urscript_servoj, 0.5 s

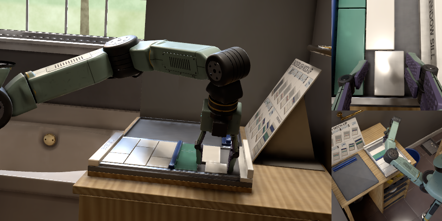R joints -10 112 94 80 83 109 -135, 751 -204 54, 12 39 -92, 94 -35 -3, 61. Torso joints 571. Base. Camera 378 -1171 360, 24 95 -19, 97 -23 7
servoj([-0.1792, 1.9574, 1.6363, 1.3882, 1.4446, 1.9023, -2.3588])
rq_move(125)
set_torso([0.571])
set_base([0.000, 0.000, 0.0000])

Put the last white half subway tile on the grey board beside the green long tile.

servoj([-0.2216, 1.9689, 1.6151, 1.4744, 1.4219, 1.9014, -2.4085])
